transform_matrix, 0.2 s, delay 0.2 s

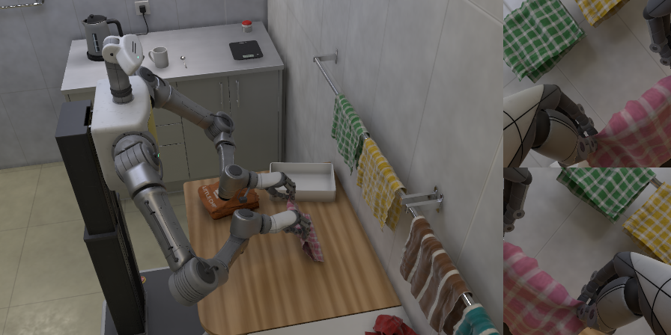R 580 -275 148, 55 0 -83, 83 9 55, 0, tips 18 48 133, 25 64 135, 6 62 135, -11 55 130. L 580 -94 149, 55 0 -83, -83 8 -55, 0, tips 18 -48 133, 25 -63 135, 6 -60 135, -12 -53 129. Base. Camera 240 -1406 1400, 12 76 -63, 98 -18 -3
right matrix: -0.070 0.832 0.550 0.580 0.996 0.086 -0.003 -0.275 -0.050 0.548 -0.835 0.148; gripper: 0.000; thumb: 0.018 0.048 0.133; index: 0.025 0.064 0.135; middle: 0.006 0.062 0.135; ring: -0.011 0.055 0.130
left matrix: -0.070 -0.829 0.554 0.580 -0.996 0.085 0.001 -0.094 -0.048 -0.552 -0.832 0.149; gripper: 0.000; thumb: 0.018 -0.048 0.133; index: 0.025 -0.063 0.135; middle: 0.006 -0.060 0.135; ring: -0.012 -0.053 0.129
base: 0.000 0.000 0.000

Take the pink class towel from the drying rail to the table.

right matrix: -0.069 0.825 0.560 0.555 0.996 0.087 -0.005 -0.275 -0.054 0.558 -0.828 0.124; thumb: 0.020 0.070 0.122; index: 0.023 0.049 0.130; middle: 0.006 0.056 0.132; ring: -0.011 0.056 0.130
left matrix: -0.069 -0.824 0.562 0.556 -0.996 0.085 0.001 -0.095 -0.049 -0.560 -0.827 0.125; thumb: 0.020 -0.070 0.122; index: 0.023 -0.046 0.128; middle: 0.006 -0.053 0.131; ring: -0.012 -0.052 0.129
